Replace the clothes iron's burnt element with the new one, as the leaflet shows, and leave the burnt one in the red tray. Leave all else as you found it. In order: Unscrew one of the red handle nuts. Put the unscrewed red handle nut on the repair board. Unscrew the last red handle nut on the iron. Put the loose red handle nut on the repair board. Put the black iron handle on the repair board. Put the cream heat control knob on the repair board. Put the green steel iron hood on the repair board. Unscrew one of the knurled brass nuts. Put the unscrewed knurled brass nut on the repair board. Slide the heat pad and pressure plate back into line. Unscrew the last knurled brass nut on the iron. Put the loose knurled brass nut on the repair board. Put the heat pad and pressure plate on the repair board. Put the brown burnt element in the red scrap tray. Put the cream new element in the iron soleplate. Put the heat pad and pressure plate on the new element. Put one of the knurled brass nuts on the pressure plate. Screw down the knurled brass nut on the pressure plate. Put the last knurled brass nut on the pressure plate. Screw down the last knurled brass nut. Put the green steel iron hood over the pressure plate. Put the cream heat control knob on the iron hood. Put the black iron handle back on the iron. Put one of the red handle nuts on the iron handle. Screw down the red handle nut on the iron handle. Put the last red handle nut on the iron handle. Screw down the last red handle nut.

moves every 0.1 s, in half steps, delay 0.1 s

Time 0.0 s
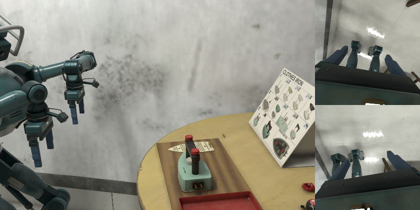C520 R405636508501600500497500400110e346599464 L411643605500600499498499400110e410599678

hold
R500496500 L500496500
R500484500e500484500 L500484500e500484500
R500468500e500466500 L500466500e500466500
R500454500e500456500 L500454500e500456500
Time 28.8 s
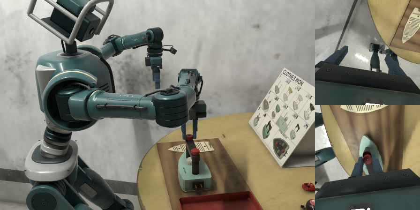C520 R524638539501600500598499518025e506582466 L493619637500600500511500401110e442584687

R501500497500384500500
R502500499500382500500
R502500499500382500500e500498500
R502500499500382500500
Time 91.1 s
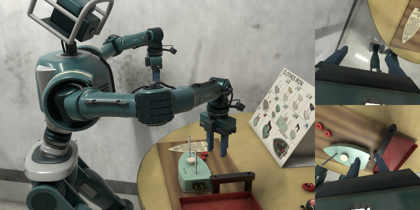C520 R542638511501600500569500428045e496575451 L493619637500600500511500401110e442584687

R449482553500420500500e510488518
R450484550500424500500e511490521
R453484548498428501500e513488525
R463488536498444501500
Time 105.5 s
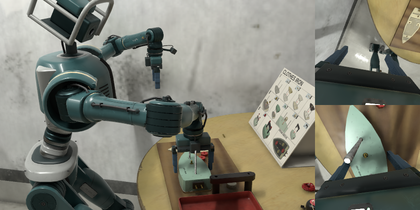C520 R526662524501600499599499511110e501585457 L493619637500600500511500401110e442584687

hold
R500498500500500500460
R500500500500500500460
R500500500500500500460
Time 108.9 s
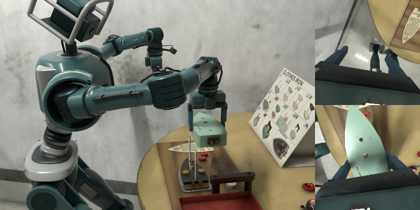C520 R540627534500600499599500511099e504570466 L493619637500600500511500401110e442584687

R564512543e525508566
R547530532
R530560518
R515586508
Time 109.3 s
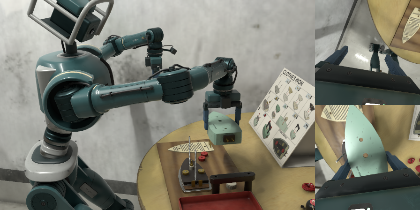C520 R553632542500600499599500511099e509572480 L493619637500600500511500401110e442584687

R505598502
R501598502500500500500e507544508
R500588500e505536509
R500572500
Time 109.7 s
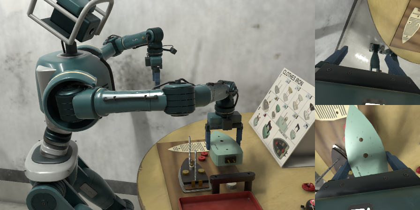C520 R554653542500600499599500511099e511582483 L493619637500600500511500401110e442584687

R500550500
R500530500
R499518498
R500516500
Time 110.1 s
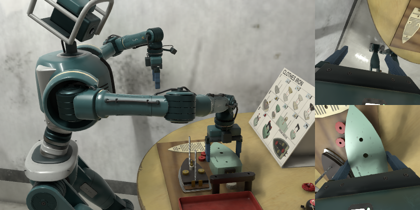C520 R555663542500600499599500511099e512588484 L493619637500600500511500401110e442584687

hold
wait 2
R499502498
R499498498500500500511
hold
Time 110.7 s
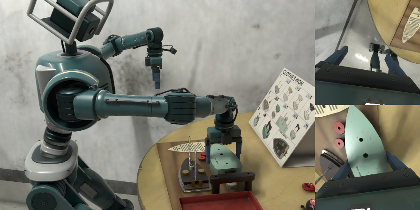C520 R555664542501600499599499511099e512589484 L493619637500600500511500401110e442584687

hold
hold
R498496501
R498480501
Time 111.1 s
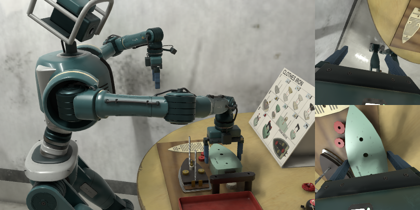C520 R555664542501600499599499511110e512589484 L493619637500600500511500401110e442584687

R500460500
R500440500
R500426500e498460496
R500414500e496452497
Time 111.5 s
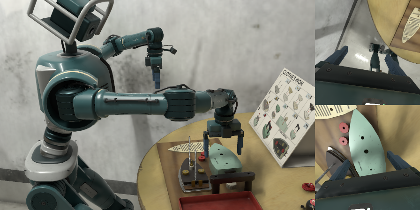C520 R554656542501600499599499511110e512585483 L493619637500600500511500401110e442584687

R497408499e495456496
R486418492e491462484
R472436481498498501460e486466471
R450456466498496501460e479472448
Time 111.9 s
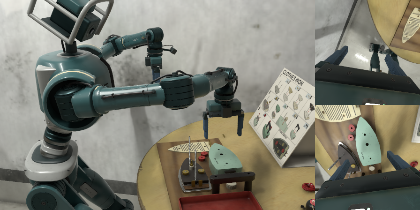C520 R553637542501600499599499511110e510575480 L493619637500600500511500401110e442584687

R429474452500496500460e470476428
R418488445501496502460
R415496444501494502460
R416502446500494500460
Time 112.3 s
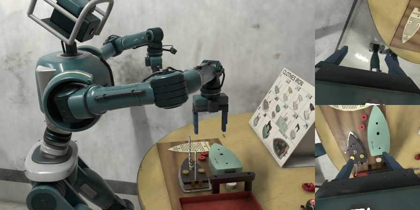C520 R539631532501600499599499514081e504570466 L493619637500600500511500401110e442584687

R421502447500496500460
R436500457501496502466
R454502470e472496465
R476502486e486496483
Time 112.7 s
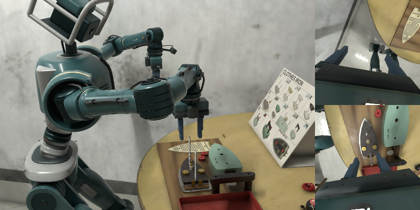C520 R522630522502600500598498517047e495571451 L493619637500600500511500401110e442584687

hold
hold
hold
R500522500
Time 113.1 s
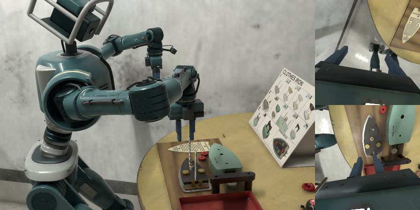C520 R519631520501600500598499518031e493571449 L493619637500600500511500401110e442584687

R500544500498502501500
R500564500498504501500
R500576500500504500500
R500582500502504499500e508532502
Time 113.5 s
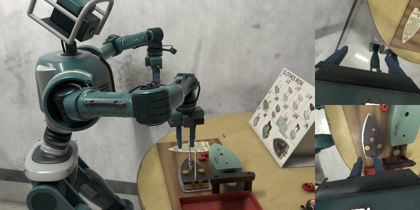C520 R519639520500600499599500516031e495575450 L493619637500600500511500401110e442584687

R500578500502504499500e509524509
R500560500500506500500e508522507
R500542500500510500500
R500530500500514500500
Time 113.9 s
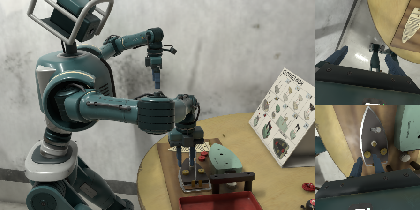C520 R519656520500600499599500513031e497581451 L493619637500600500511500401110e442584687

R500524500500520500500
R500522500499524498500
R500518500499524498469
R500510500500514500500
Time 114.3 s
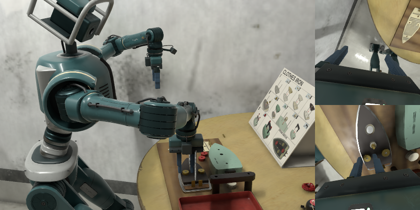C520 R519662520501600499600499498031e498584452 L493619637500600500511500401110e442584687

hold
hold
R502502499500494500500
R502502499500454500500
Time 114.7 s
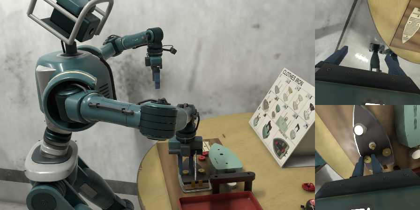C520 R519663520501600499600499492021e498585452 L493619637500600500511500401110e442584687

R502502499502412499500e499496498
R502502499502392499500
R502502499500388500500
R502502499500388500500e501492502
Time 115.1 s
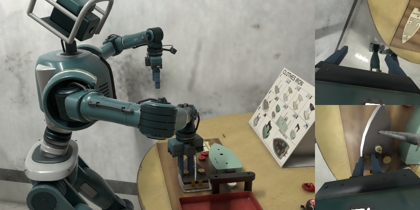C520 R519663520501600500590500545021e498584452 L493619637500600500511500401110e442583688

R502502499500390500500
R502502499500390500500
R502502499502396499510
R503502501502434499507
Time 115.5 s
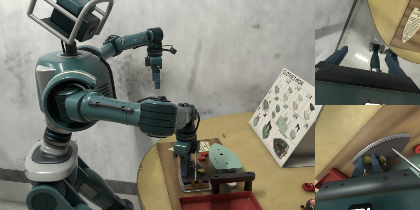C520 R519663520500600499527501596021e498583452 L493619637500600500511500401110e442584687

R500500500500476500500
R500498500
R500500500500508500500
R500500500500546500500e500494500
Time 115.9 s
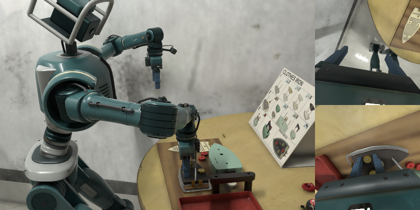C520 R519663520500600499498501600031e498583452 L493619637500600500511500401110e442584687

R500500500500588500500
R500500500499608498500
R500500500500610500500e499500498
R500500500500610500500
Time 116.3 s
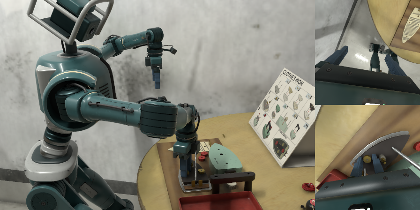C520 R519663520501600500551500586028e498584452 L493619637500600500511500401110e442584687

R500500500498612501500
R500500500498612501500
R500500500500602500472e499500498
R500500500500564500500
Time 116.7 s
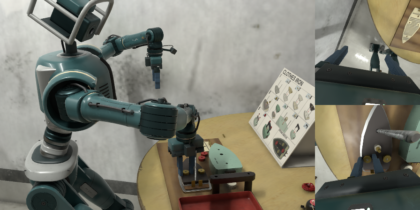C520 R519663520501600499598500520028e498585452 L493619637500600500511500401110e442584687

hold
hold
R501500502500492500500
R501500502500454500500
